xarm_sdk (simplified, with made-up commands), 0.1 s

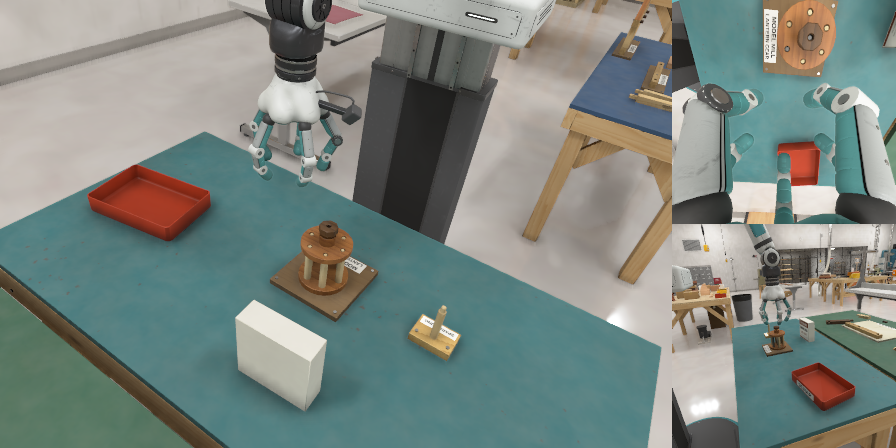R 487 -39 195, 0 0 -100, 59 -81 0, 80, tips 0 -50 147, 45 -15 147, 28 39 147, -28 38 147, -45 -15 147. Camera 1054 316 617, -70 -32 -63, -49 87 10
arm.set_servo_cartesian([486.6, -39.2, 195.5, 179.9, 0.2, 36.1])
arm.set_gripper_position(433)
arm.move_thumb(0.0, -49.6, 146.9)
arm.move_index(45.3, -14.6, 146.9)
arm.move_middle(27.9, 38.5, 146.9)
arm.move_ring(-27.9, 38.5, 146.9)
arm.move_little(-45.3, -14.7, 146.9)

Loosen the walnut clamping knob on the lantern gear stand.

arm.set_servo_cartesian([498.5, -3.1, 192.6, 180.1, -0.1, 15.1])
arm.set_gripper_position(382)
arm.move_thumb(0.0, -47.6, 146.9)
arm.move_index(44.3, -14.6, 146.9)
arm.move_middle(26.9, 37.5, 146.9)
arm.move_ring(-26.9, 37.5, 146.9)
arm.move_little(-44.3, -14.7, 146.9)
